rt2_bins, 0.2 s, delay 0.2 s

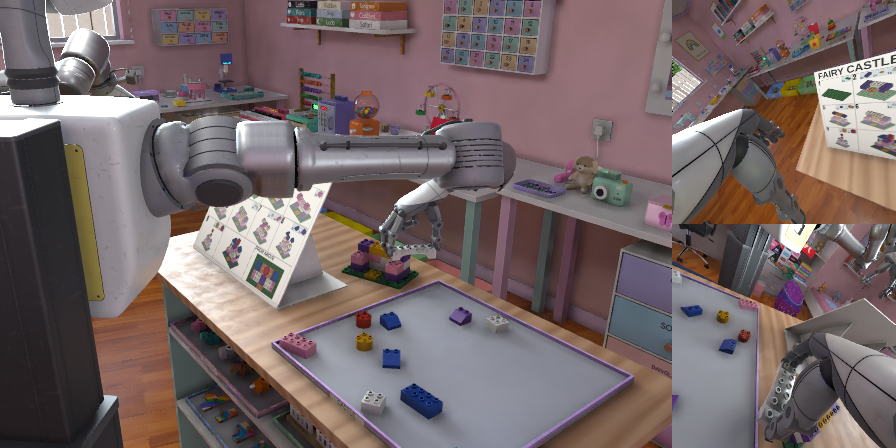R 492 -535 118, -1 0 -100, -24 97 0, 89, tips 10 -1 134, 26 104 136, 7 104 135, -12 46 60. L 552 107 315, 0 0 -100, -100 0 0, 104, tips 9 10 133, 25 -112 135, 6 -113 135, -11 -113 131. Base. Camera -726 -490 634, 93 10 -36, 10 -99 0

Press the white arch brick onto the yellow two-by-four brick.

0 142 140 127 129 128 100 72 128 128 128 128 128 128 128 128 128 128 128 128 128 128 128 128 128 128 0 128 128 128 128 128 128 128 128 128 128 128 128 128 128 128
